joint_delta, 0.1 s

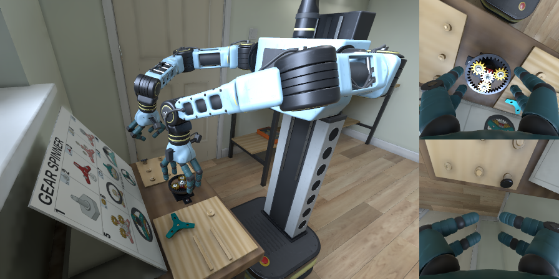R joints 84 43 -96 91 73 -90 40, 522 -251 88, 6 -26 -96, 98 19 1, 27, tips 19 -21 109, 19 22 109, -19 21 109, -19 -21 109. L joints 94 11 -114 80 98 -69 1, 482 16 56, -1 2 -100, -41 91 2, 84, tips 19 49 131, 19 -51 131, -19 -49 131, -19 48 131. Torso joints 603. Base. Camera 651 480 449, -44 -77 -46, -88 48 3

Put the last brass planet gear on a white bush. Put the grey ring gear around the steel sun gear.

R510534468559436603275501t500500500i500500500m500500500r500500500 L517544511513509481420504t500503500i500499500m500498500r500504500 T499 B500500500
